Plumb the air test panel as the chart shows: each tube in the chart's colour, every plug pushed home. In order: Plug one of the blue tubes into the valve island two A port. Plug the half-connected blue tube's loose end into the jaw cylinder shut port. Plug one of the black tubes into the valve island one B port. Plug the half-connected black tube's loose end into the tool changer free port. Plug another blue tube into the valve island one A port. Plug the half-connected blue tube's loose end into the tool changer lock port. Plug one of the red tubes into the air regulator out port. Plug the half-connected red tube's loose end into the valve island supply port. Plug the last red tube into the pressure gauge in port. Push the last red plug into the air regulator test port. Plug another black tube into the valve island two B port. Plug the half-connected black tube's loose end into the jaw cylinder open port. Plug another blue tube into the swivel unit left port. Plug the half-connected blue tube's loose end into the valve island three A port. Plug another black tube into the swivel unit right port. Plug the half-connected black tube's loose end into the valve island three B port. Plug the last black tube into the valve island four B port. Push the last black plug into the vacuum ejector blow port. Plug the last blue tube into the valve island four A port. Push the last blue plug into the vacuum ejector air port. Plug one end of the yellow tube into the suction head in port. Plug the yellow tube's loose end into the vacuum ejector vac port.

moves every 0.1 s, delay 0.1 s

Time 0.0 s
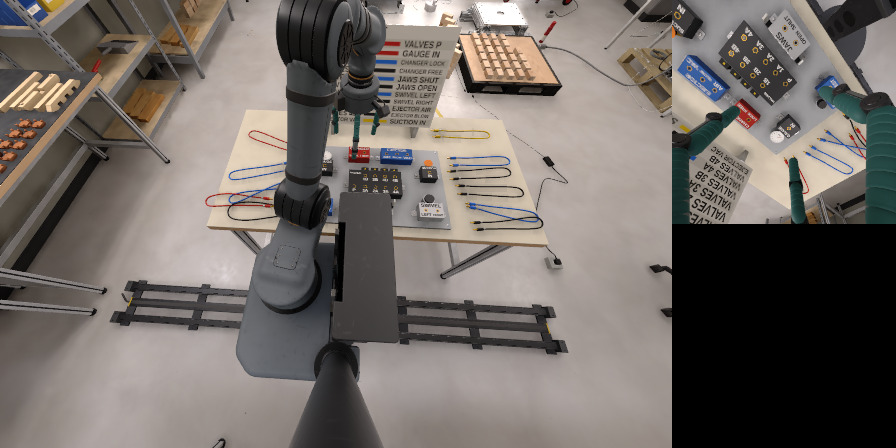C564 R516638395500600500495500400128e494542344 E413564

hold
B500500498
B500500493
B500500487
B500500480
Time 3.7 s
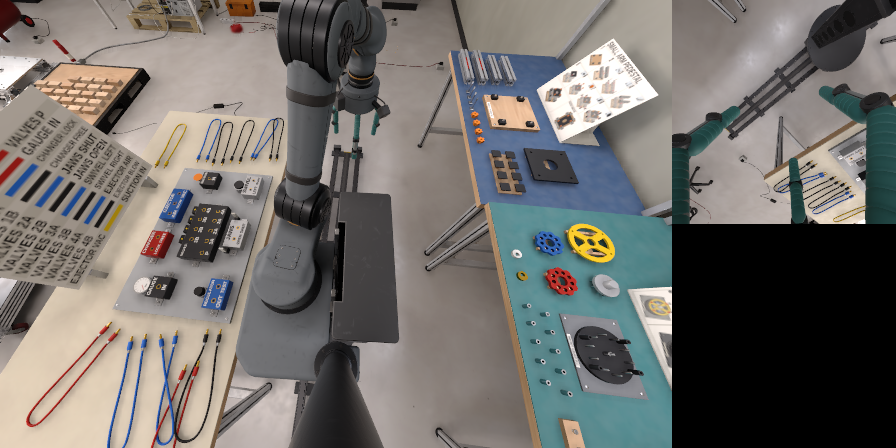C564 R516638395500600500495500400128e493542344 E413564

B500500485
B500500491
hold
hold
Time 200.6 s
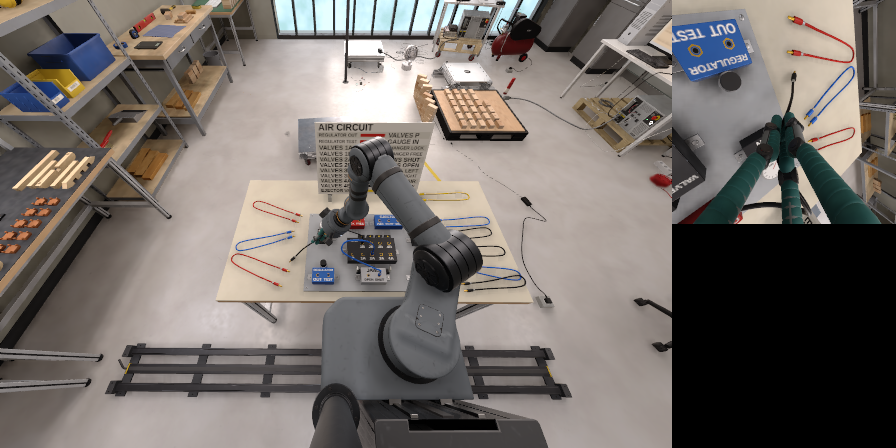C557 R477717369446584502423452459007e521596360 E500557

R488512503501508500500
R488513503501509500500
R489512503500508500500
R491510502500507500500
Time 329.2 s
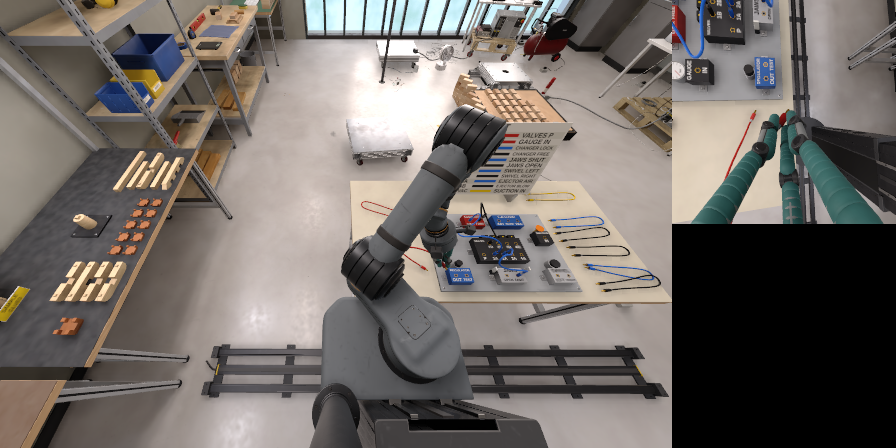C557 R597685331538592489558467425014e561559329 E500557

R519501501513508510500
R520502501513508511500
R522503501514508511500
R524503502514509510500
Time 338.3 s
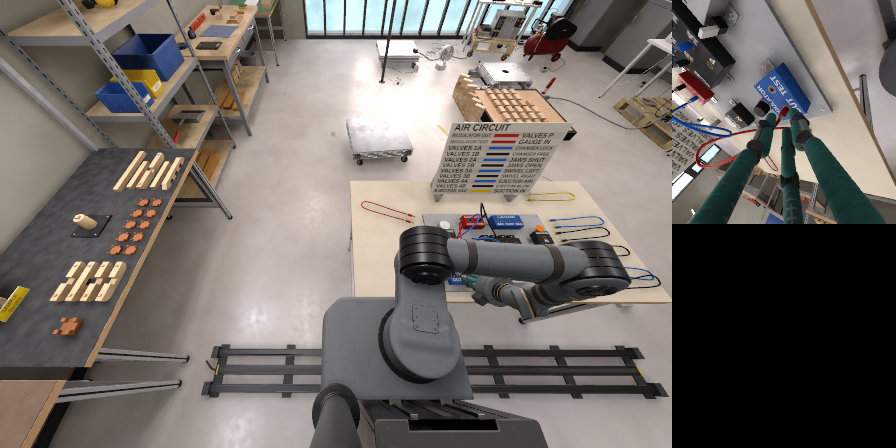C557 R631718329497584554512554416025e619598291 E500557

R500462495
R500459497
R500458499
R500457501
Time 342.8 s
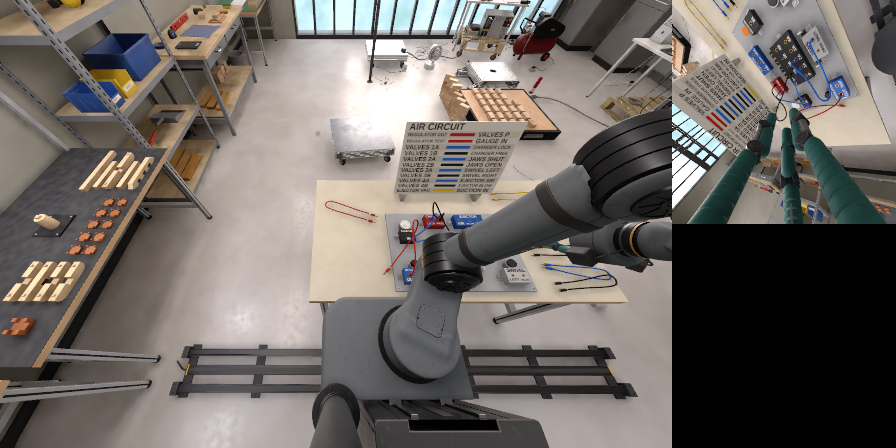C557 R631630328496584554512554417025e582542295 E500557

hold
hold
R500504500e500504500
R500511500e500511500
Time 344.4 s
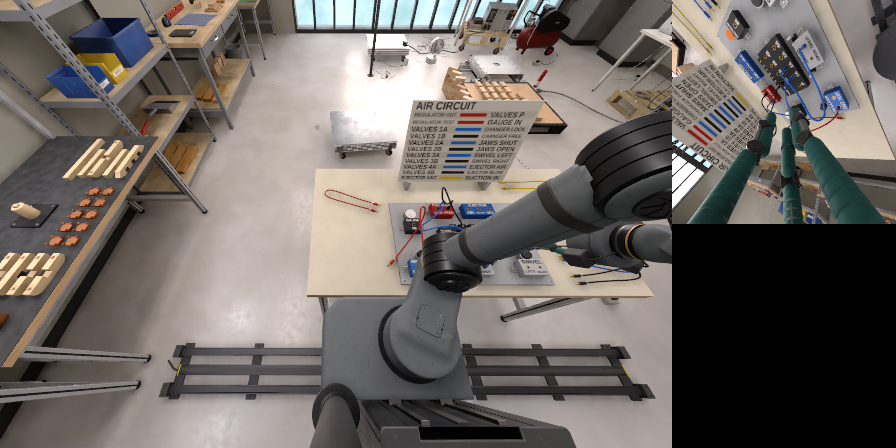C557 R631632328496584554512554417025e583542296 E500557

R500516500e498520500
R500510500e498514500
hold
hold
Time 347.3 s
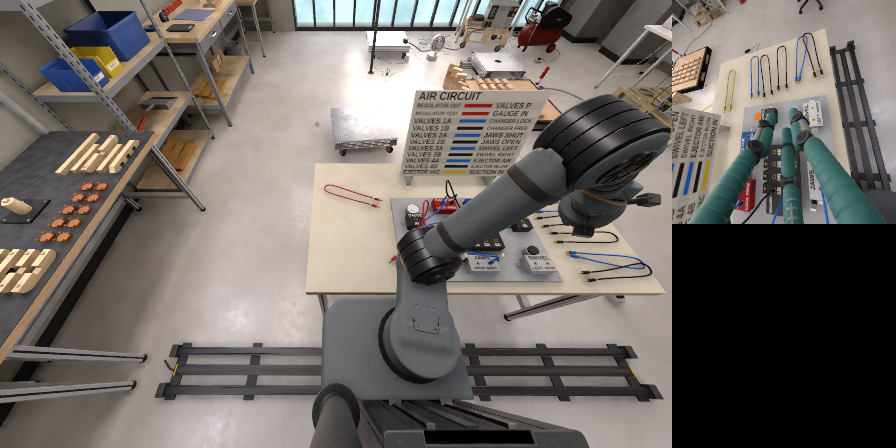C557 R676634342567571523549481415025e582546312 E500557

R513484495491517490500
R505486494492519492500e497506521
R496491493493520495500
R484494494494521497500
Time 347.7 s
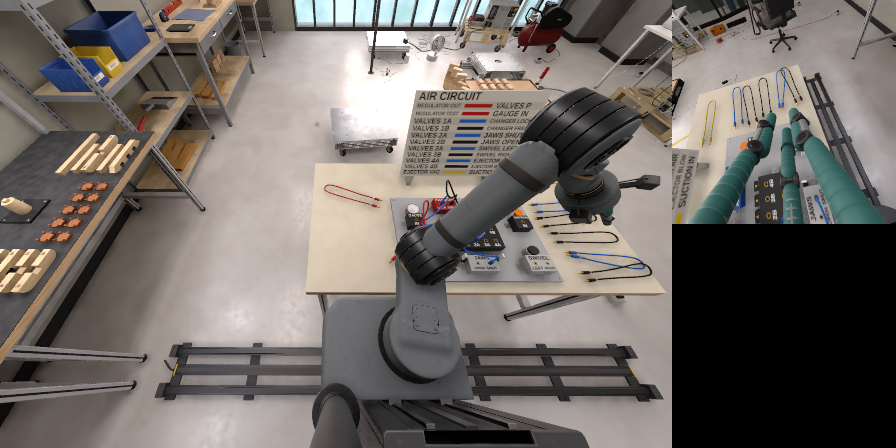C557 R682628340579562496524464410025e581548320 E500557

R473498494495521500500
R463504494495521503500
R454508496494521506500
R445511499494520509500
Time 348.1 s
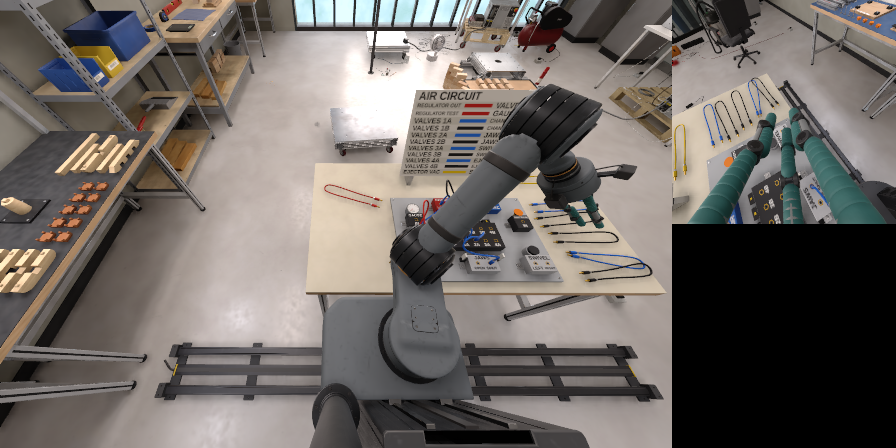C557 R671627337573560468497456410025e579551329 E500557

R437512502494519511500
R430512503495519512500
R425512505495518514500
R423511508495516516500
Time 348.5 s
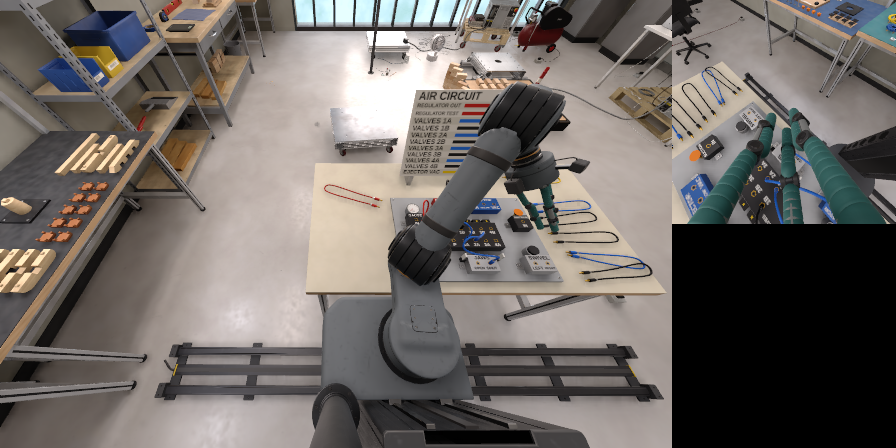C557 R645631337551566445480447418025e574554338 E500557

R421509510495515516500
R421506511496514516500
R421502512496513517500
R424499512496512517500
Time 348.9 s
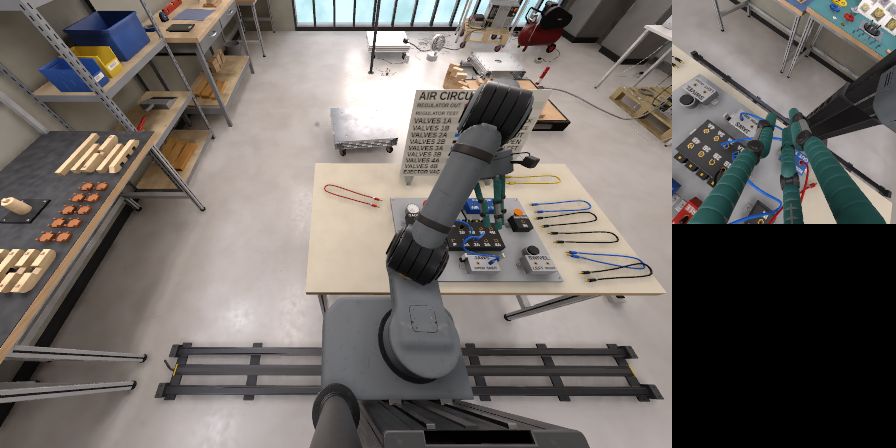C557 R607635342519570431477435427025e567558347 E500557

R429497512496511516500
R433495512496510515500
R439494511497509515500
R446492510497508513500
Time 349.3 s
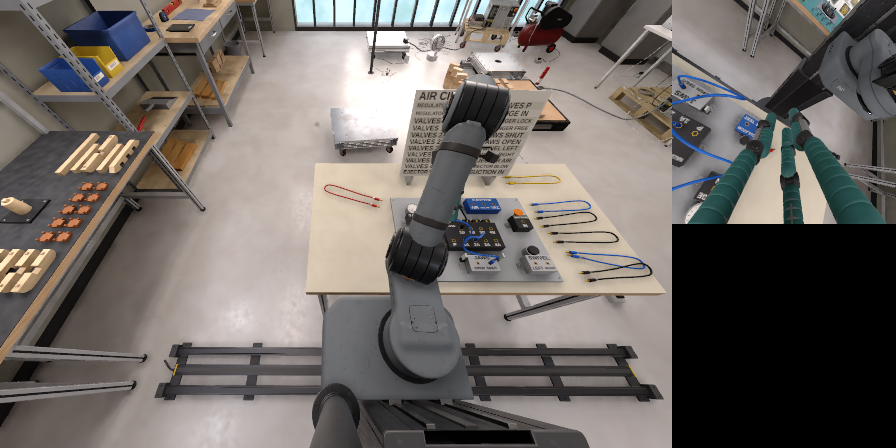C557 R580634346495568427482427434025e563559350 E500557

R453492509497508511500
R460492509498507510500
R468493507499505509500
R475494505499504506500
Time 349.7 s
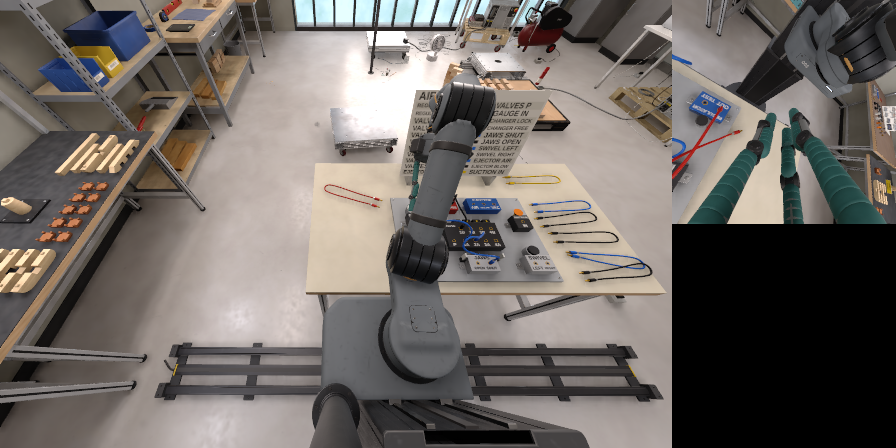C557 R558630350477563426488422438025e560561353 E500557

R483496503499503504500
R491497502499502503500
R497499501
hold
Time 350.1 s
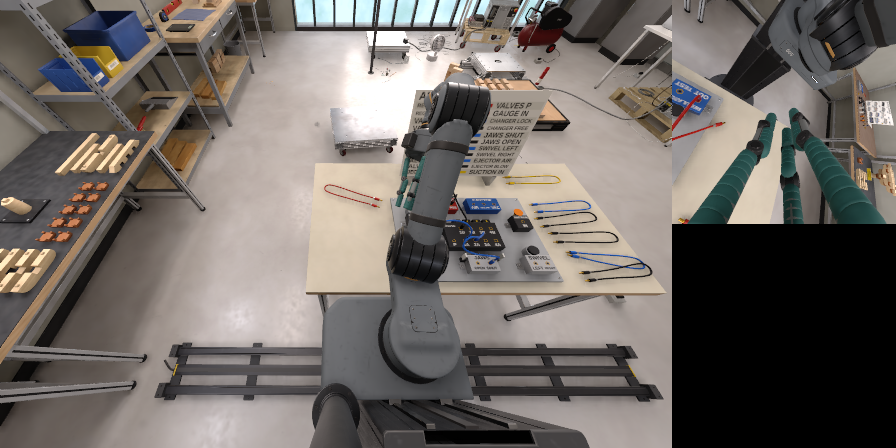C557 R551628352470560426491421440025e559561354 E500557

R500500500500500500500
hold
R500501500
R500504500
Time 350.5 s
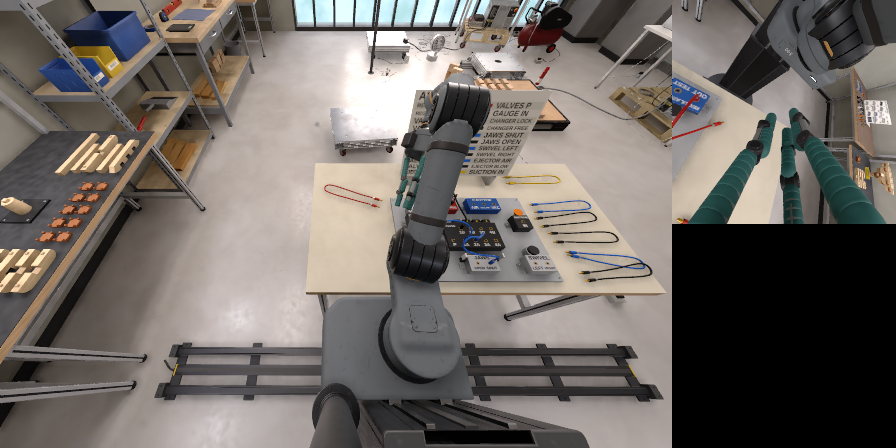C557 R550628352469560426491421440025e559561354 E500557

R500508500
R500514500
R500520500
R500527500
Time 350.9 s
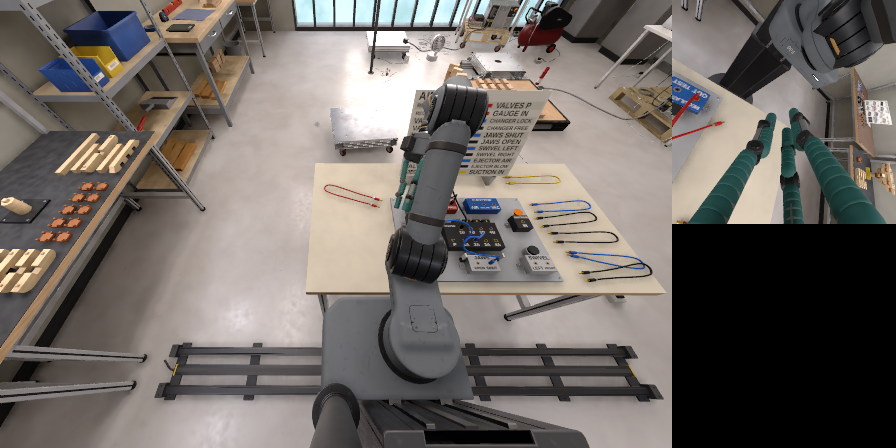C557 R550632352469559426491420440025e559563356 E500557

R500531500
R500533500
R500533501
R500533501
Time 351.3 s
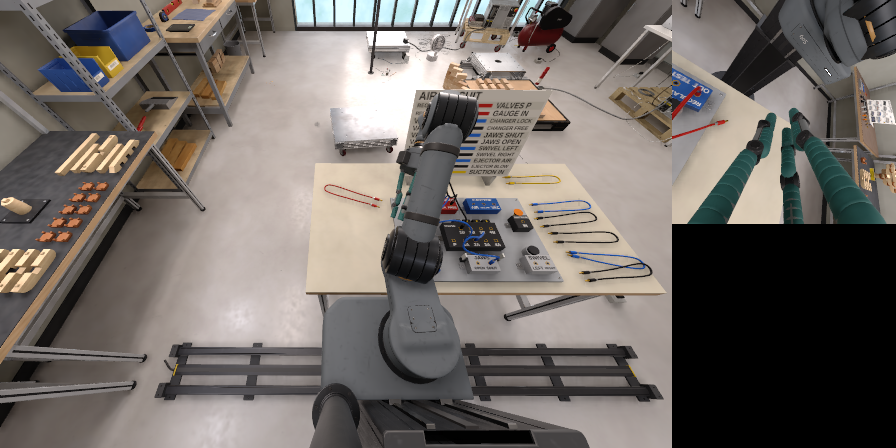C557 R550647352469559425491420441025e559571361 E500557

R500533501
R501533500
R501533500
R500533501
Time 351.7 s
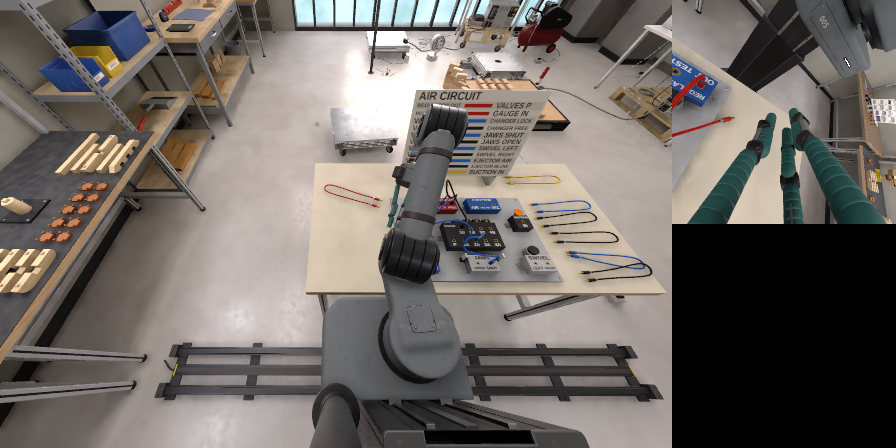C557 R550660352469559425491420441025e560578364 E500557

R500533501
R500533500
R500533500
R501533501
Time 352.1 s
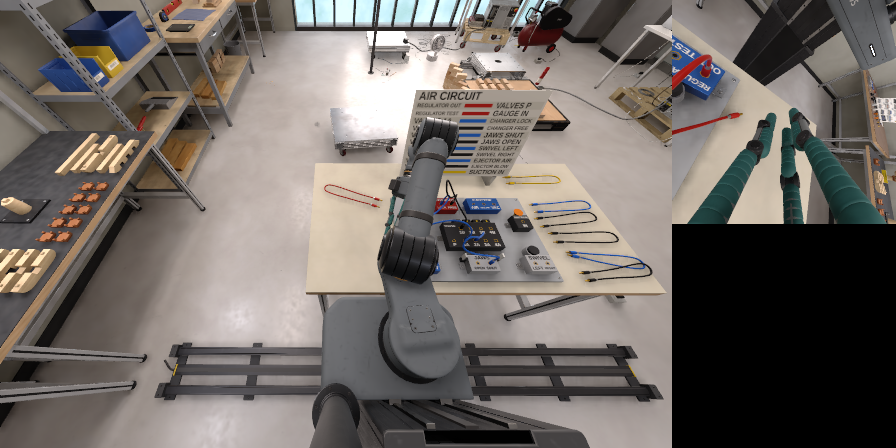C557 R550674352469559425491420441025e561588368 E500557

R500532501
R500529500
R500524500
R500516500
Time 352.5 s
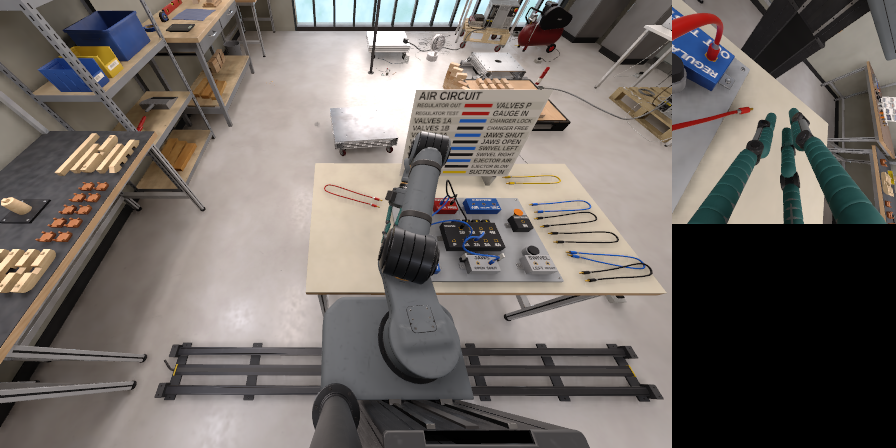C557 R550688352469559425491420441025e562599371 E500557

R500510500
R500505501501499500500
hold
hold
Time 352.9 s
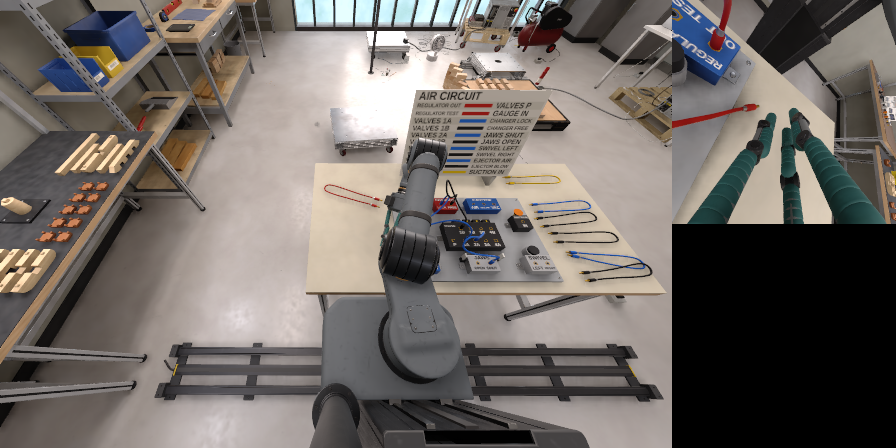C557 R550693352470559425492420440025e562604372 E500557

hold
R502500499501502499500
R503501498502505497500
R505501496503509496500
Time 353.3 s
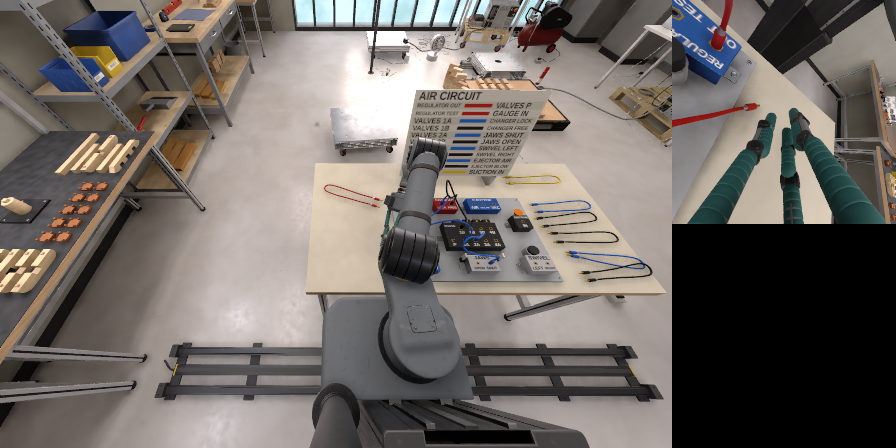C557 R551693352469561427490421439025e563602371 E500557

R506501494504512495500
R508501494505514493500e511481484
R508502493505514492500
R508502493505515492500
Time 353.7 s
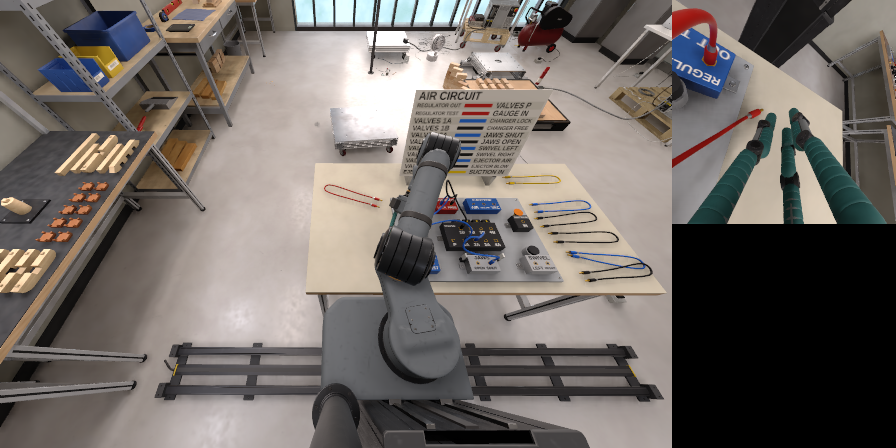C557 R553694350463567436474426438025e566596367 E500557

R509502493505515493500
R509502494505514493500
R508503494505513493500
R506505496504511494500
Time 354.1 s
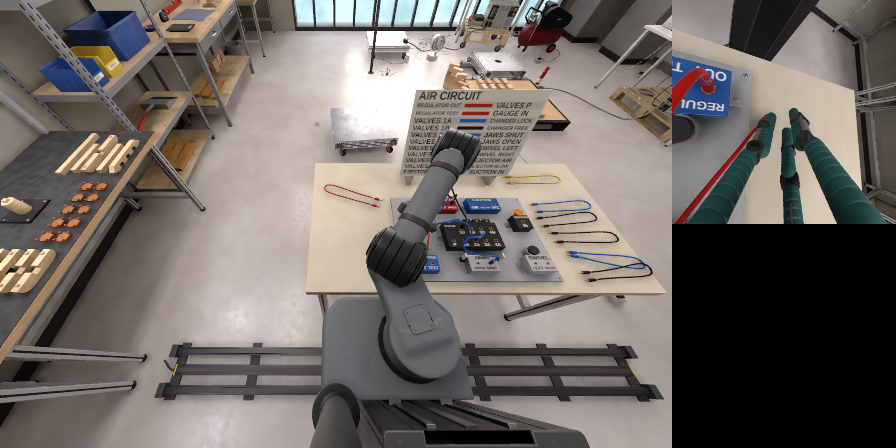C557 R557695347458576450453435441025e571588359 E500557

R506508498502508496500
R505512500501504498500
R503513502
R502510502
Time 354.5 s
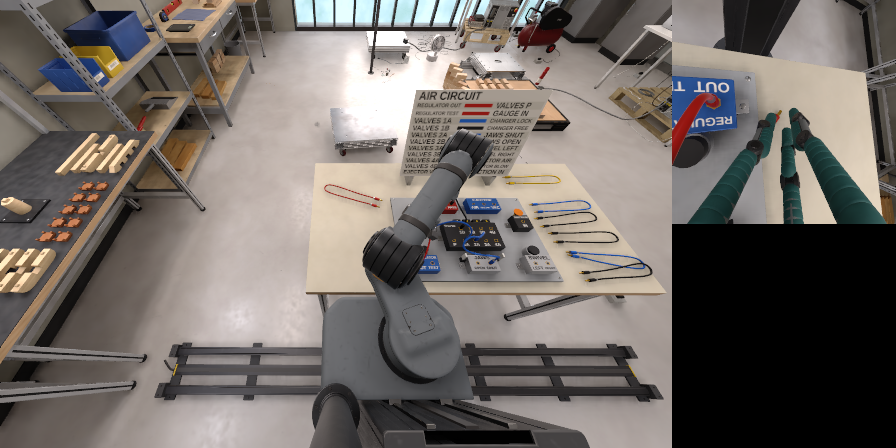C557 R559698345457580459441440445025e574587354 E500557

R501506501
R501503500
hold
hold
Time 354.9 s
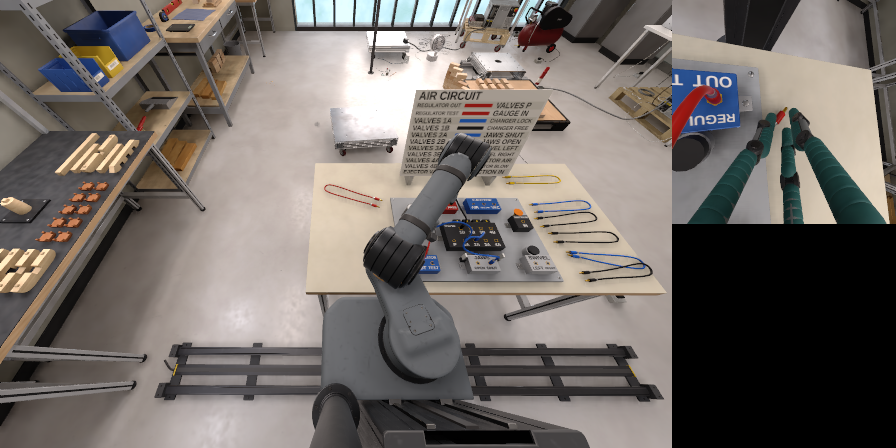C557 R560701346457580459442440445025e575590355 E500557

hold
R500502500
R500504501
R501506501
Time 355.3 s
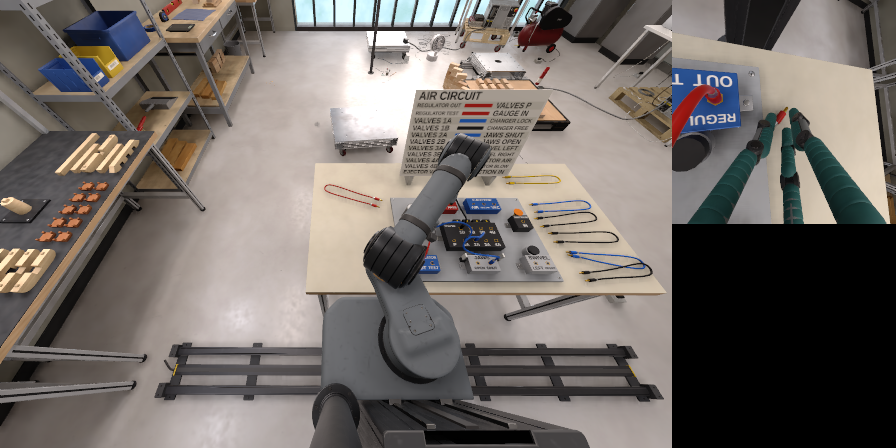C557 R560702346457580459442441445025e575590355 E500557

R502507501
R501506501
R501504501
hold
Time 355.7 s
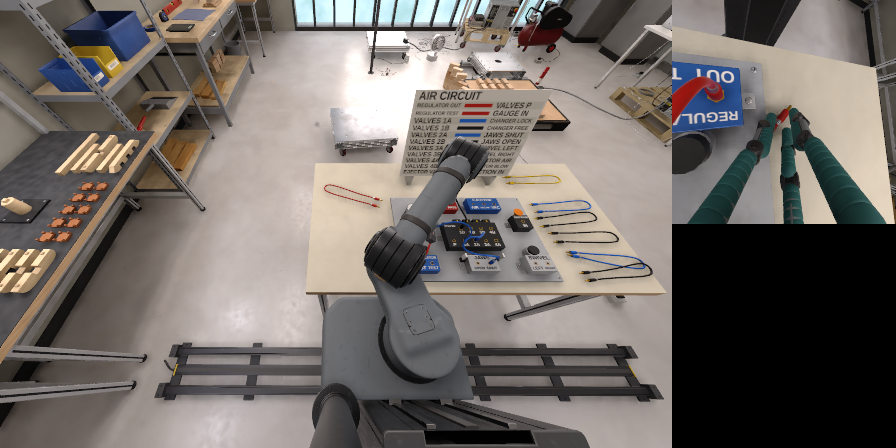C557 R560705346457580459442440445025e576592356 E500557

hold
R500501500500500500475
hold
hold
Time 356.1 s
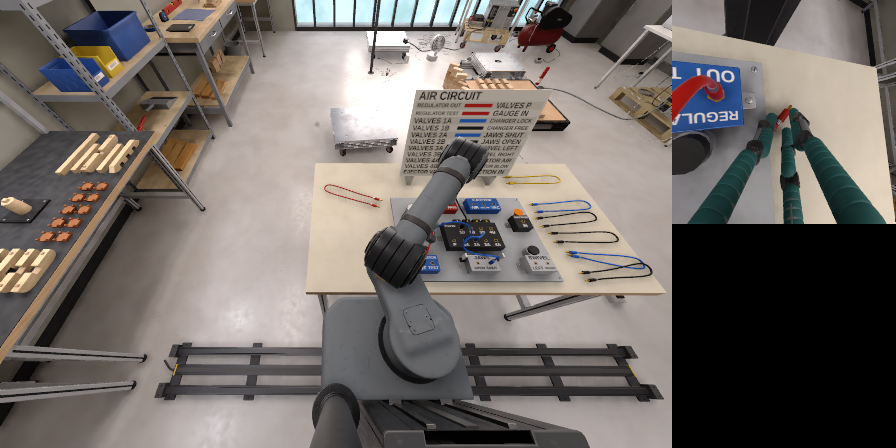C557 R560705346457580459441440445020e576593356 E500557

hold
hold
hold
hold
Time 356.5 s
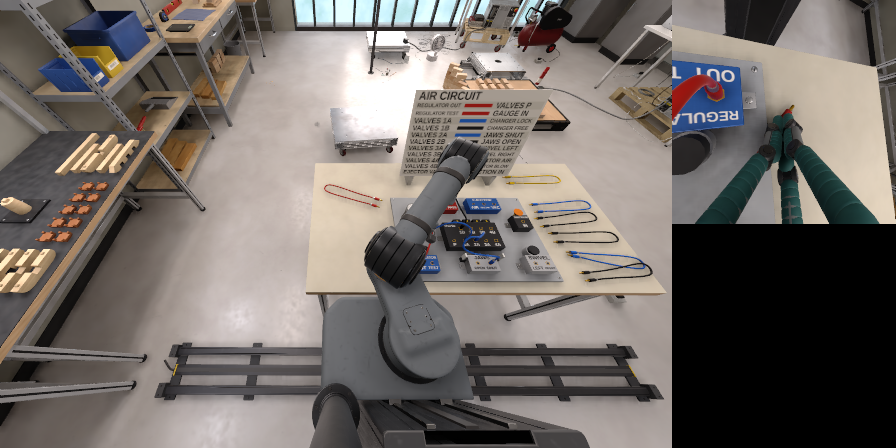C557 R560705346457580459441440445002e576593356 E500557

hold
hold
R500497500
R499493499
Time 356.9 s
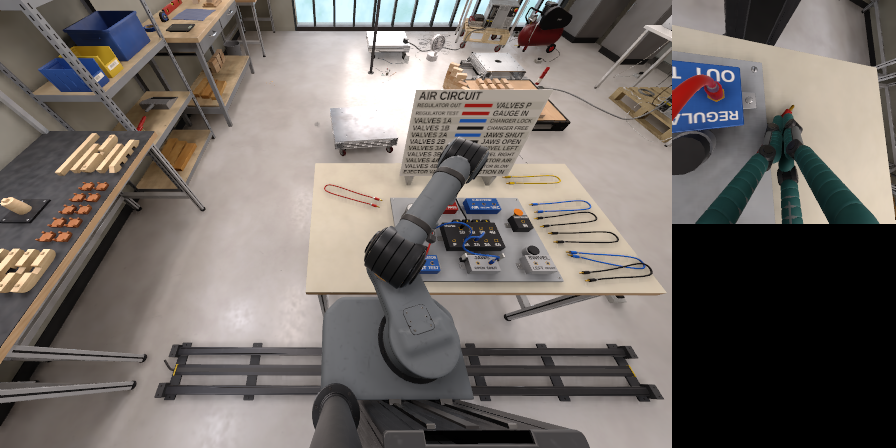C557 R560705346457580459442440445002e576593356 E500557

R498487498
R498481498
R498477498500500500500
R498477499
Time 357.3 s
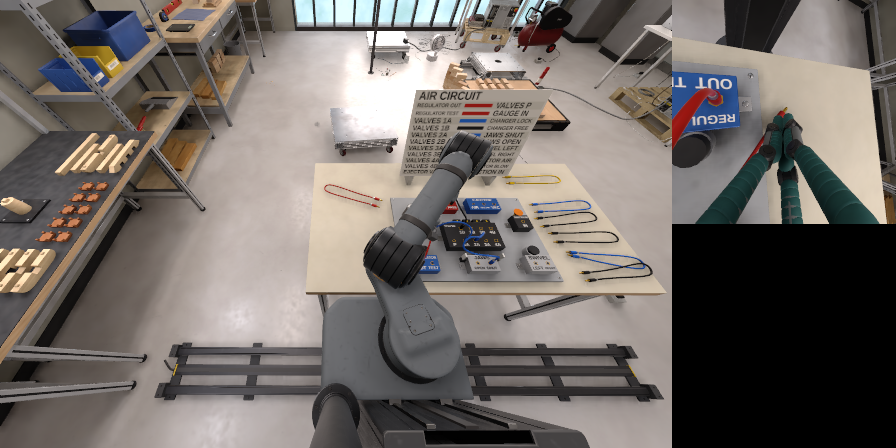C557 R560698346457581459441441445002e575588355 E500557

R499483499
R500489500
R500494500
hold
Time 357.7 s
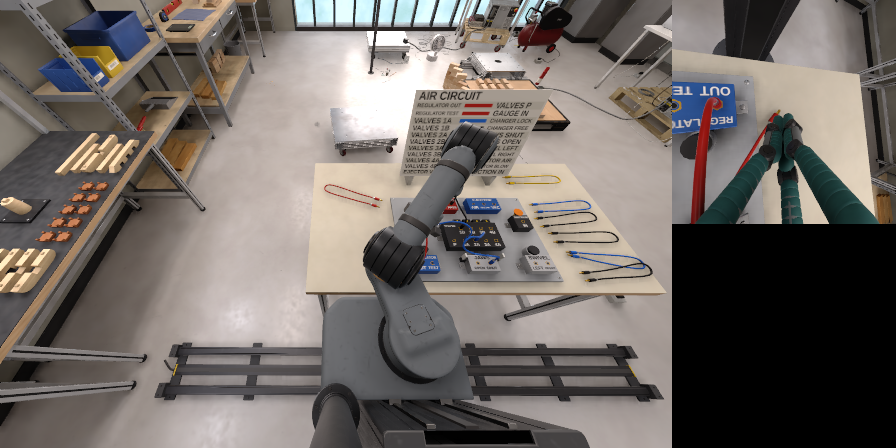C557 R559691346457581459441441445002e573580353 E500557

hold
hold
hold
R498501502
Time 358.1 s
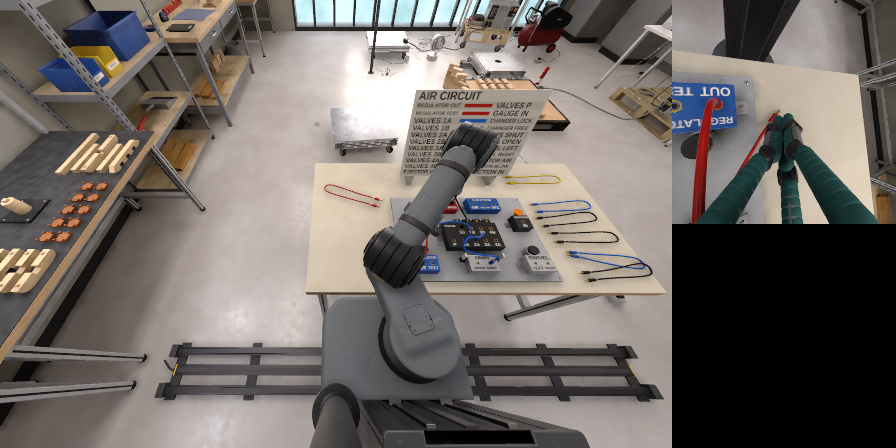C557 R559691345457580459441441445002e573581353 E500557

R496501504500500500522
R492502507
R489502509
R487502510
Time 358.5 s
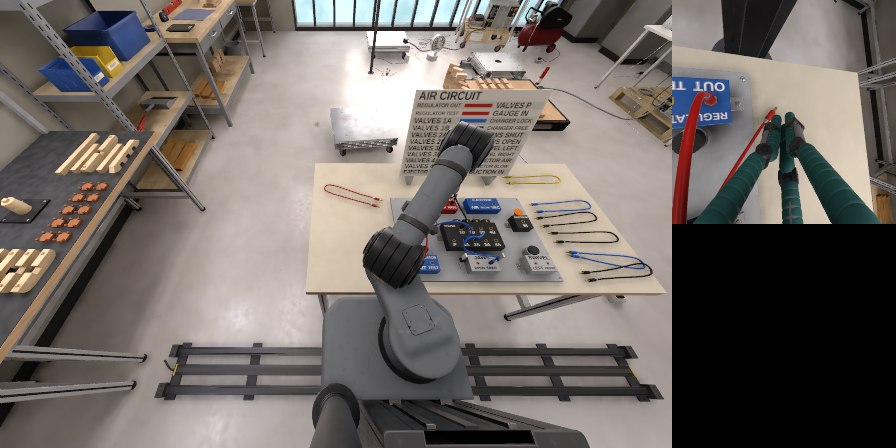C557 R556692348457580459441441445016e571582355 E500557

R487502509
R490502507
R494501505
hold
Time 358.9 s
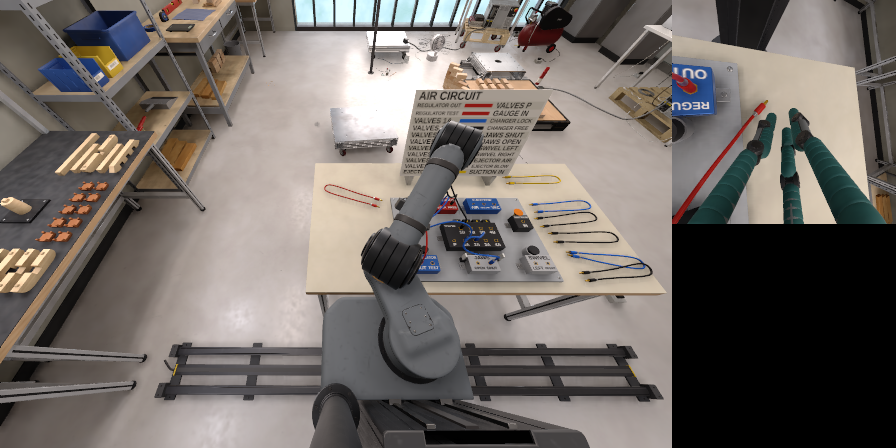C557 R552693351457580459441441445024e568582356 E500557

hold
hold
R501501498500500501500
R503502496499501501500
R506503492498501502500
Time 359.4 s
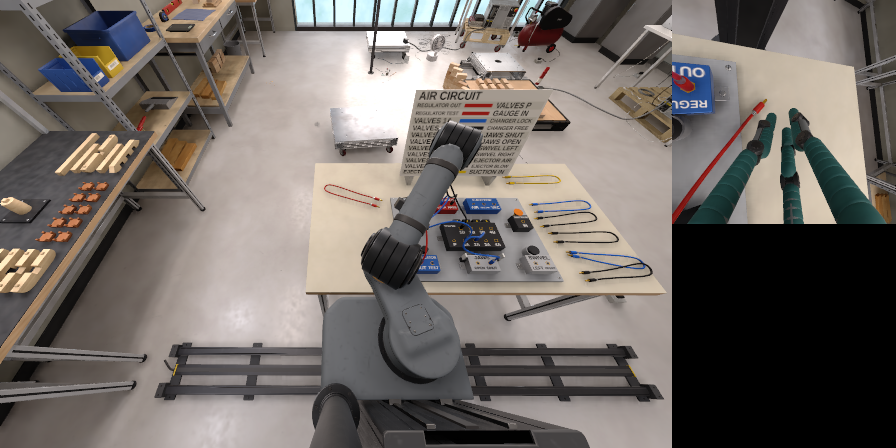C557 R552693351457580459442440445024e568583357 E500557

R508505489497501504500
R509507488496500504500
R509508488496500504500e514515499
R507509491497500503500
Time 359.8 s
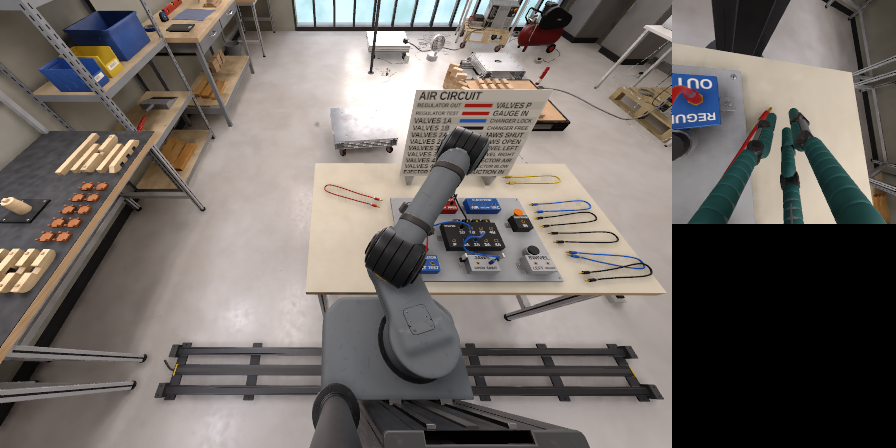C557 R555695347453576456444435448024e574587357 E500557

R504511494498501502500
R503513498
R503512500500500500500
R502509501
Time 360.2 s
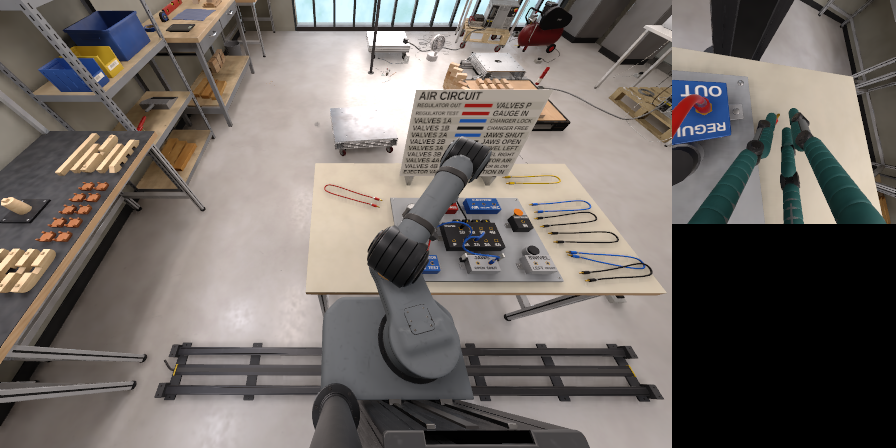C557 R557700344450573454446432451024e578593357 E500557

R501506501
hold
hold
hold
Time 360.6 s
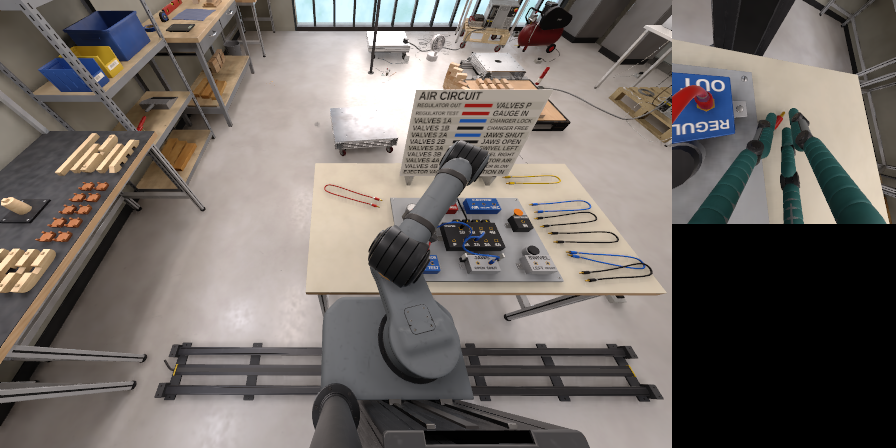C557 R558702344450573454446432451024e579596358 E500557

R500500500
R500501500499500501500
R501502500498501503500
R502504501497502504500
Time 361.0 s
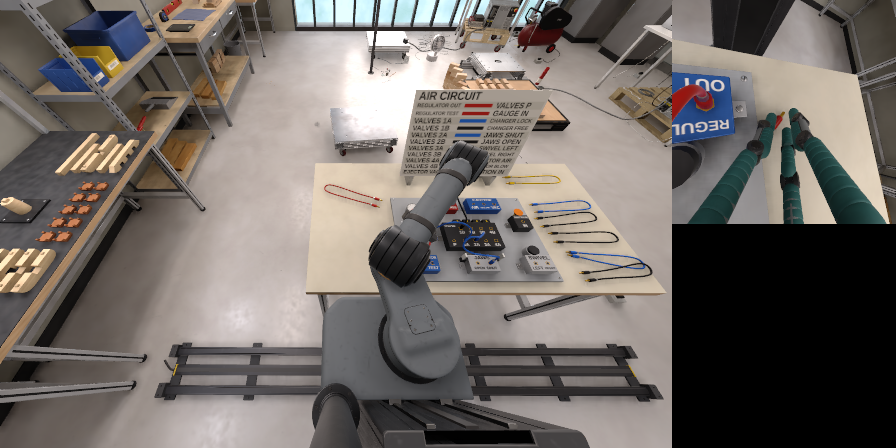C557 R558703344449572453447431452024e579596358 E500557

R503506501495503506500
R503507501495503506500
R502507501497502504500
R500506500499501502500
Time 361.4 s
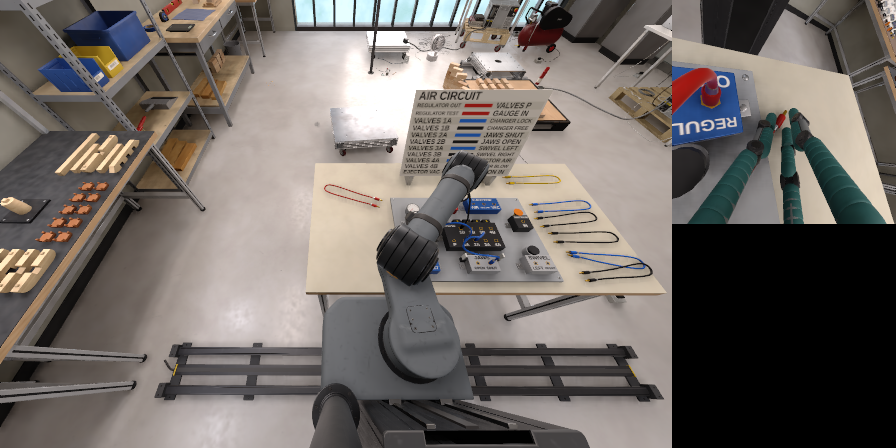C557 R559705345442565451450424458024e584605359 E500557

R500504500
R501502500500501500500
R501501501
hold
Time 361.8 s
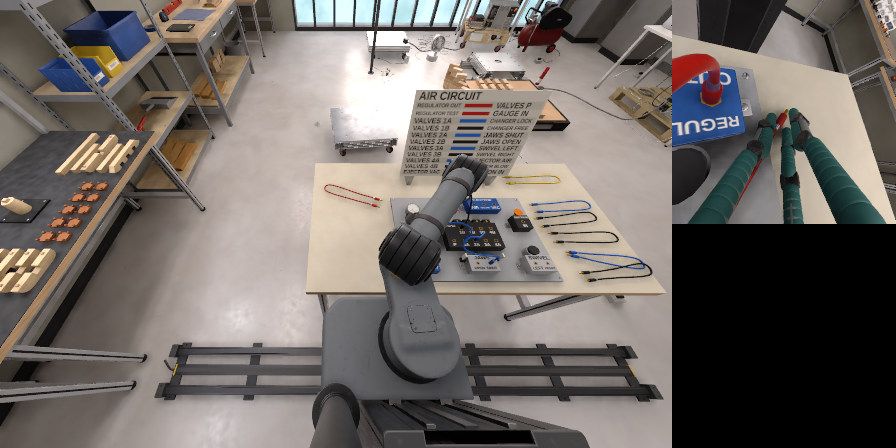C557 R559706345441564451451423459024e586608359 E500557

hold
R501501501500500500476
hold
hold
hold
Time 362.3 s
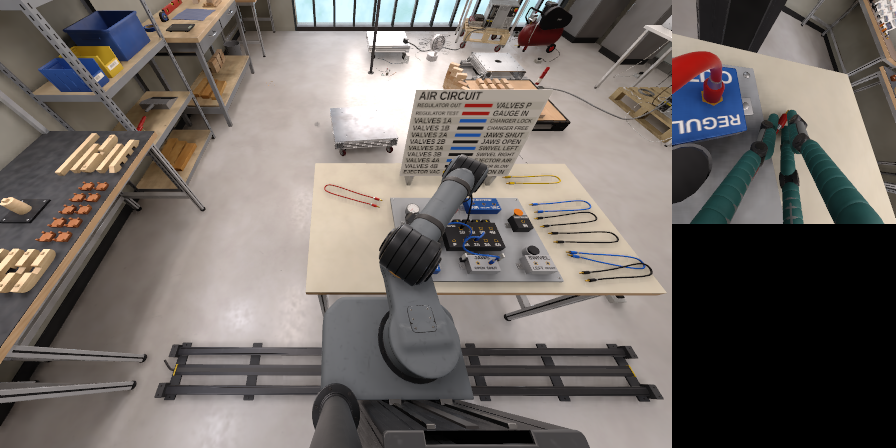C557 R559707345441563450451423460017e586608359 E500557

hold
hold
hold
hold
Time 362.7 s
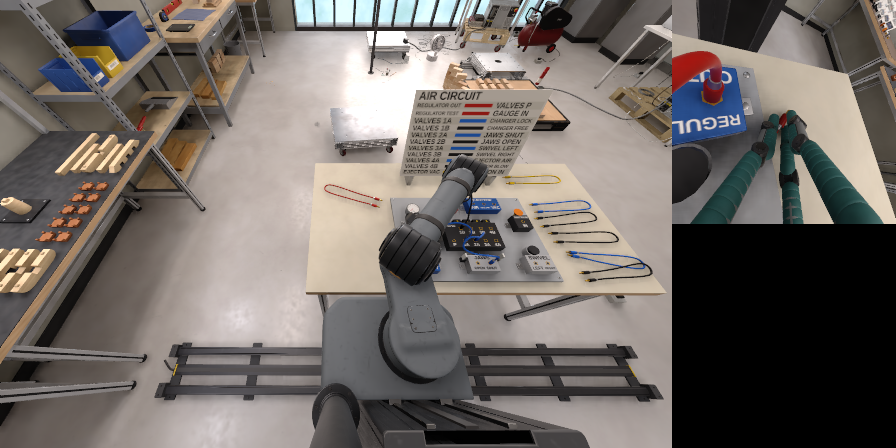C557 R559707345441564451451423460015e586608359 E500557

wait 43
R500497499
R499493499
R499487499
R499481500
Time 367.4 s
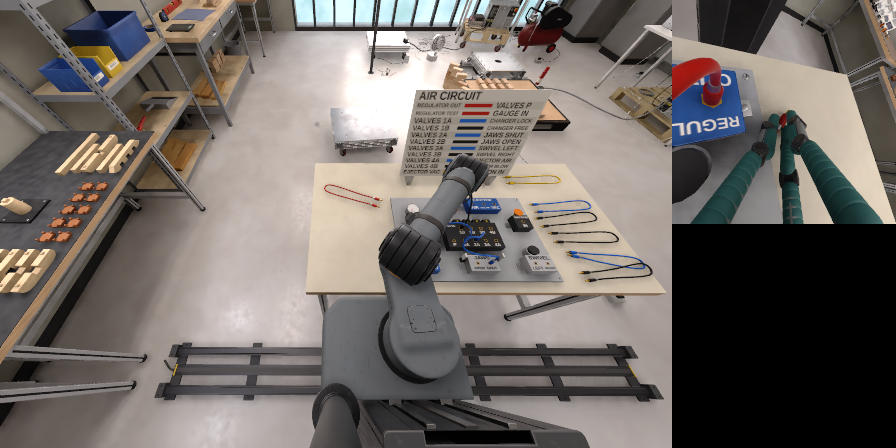C557 R559705345441564451451423459015e585605359 E500557

R500477500
R499477499
R499482499
R500488500
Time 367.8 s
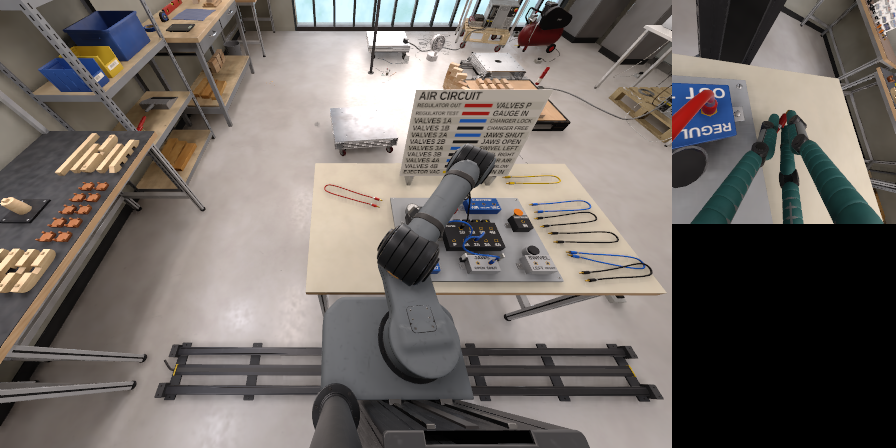C557 R559696345441564451451423459015e585598358 E500557

hold
R501499500
R500500500
hold
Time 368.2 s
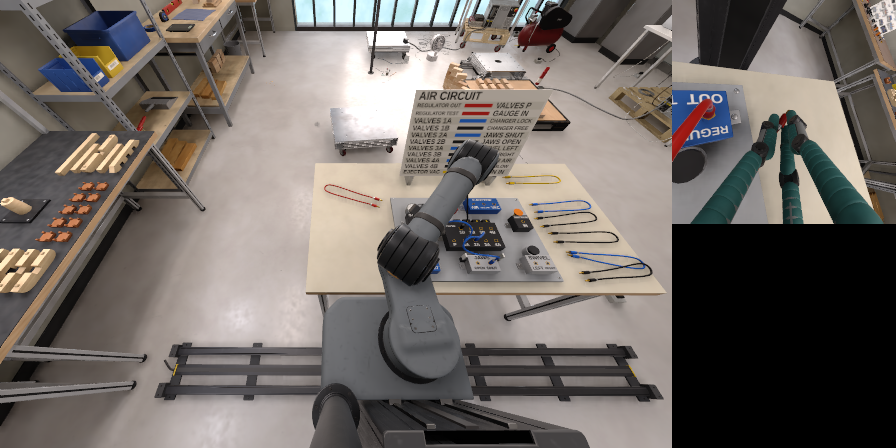C557 R559693344441563451451423460015e584595358 E500557

hold
hold
hold
R500495500
R500489500
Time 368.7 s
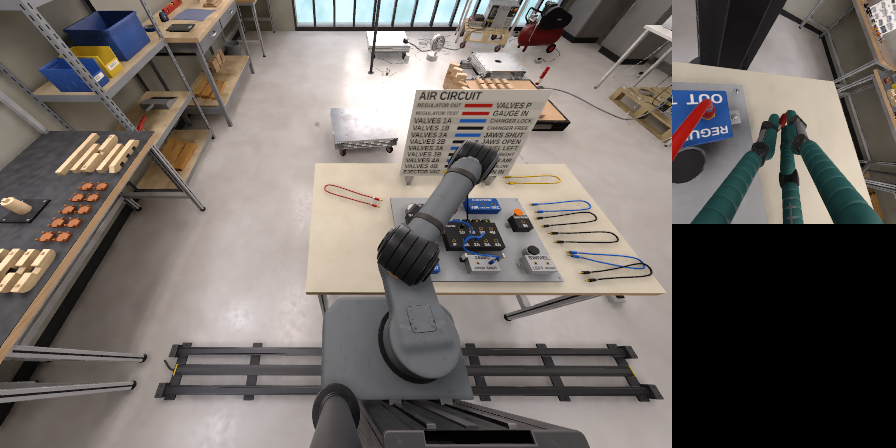C557 R559693344441563451451423460015e584595358 E500557

R500480500
R500471500
R500463500
R500458499
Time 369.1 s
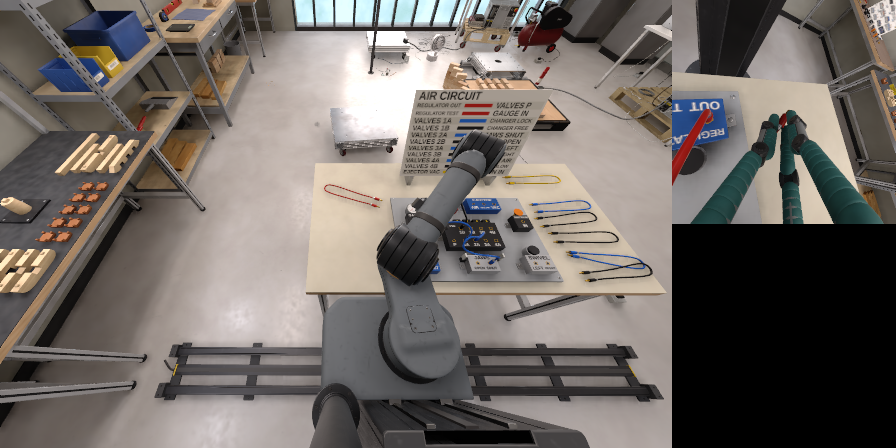C557 R559683345441564451450423459015e583588356 E500557

R500456499
R501457500
R502460501499501499500e490475488
R505466501499502497500e491479488
